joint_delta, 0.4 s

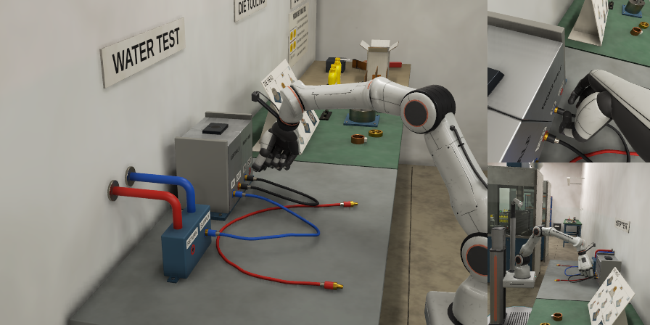R joints 38 28 74 -23 58 59, 670 -437 73, 47 26 -85, -11 -93 -34, 9, tips 25 45 155, 25 89 157, 9 62 105, -14 57 93, -31 55 84. Torso joints 317. Base. Camera 403 1317 777, 16 -92 -35, -99 -17 -2

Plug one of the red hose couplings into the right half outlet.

R473444565365546722505t500496500i500503500m500500500r500500500l500500500 B500500500
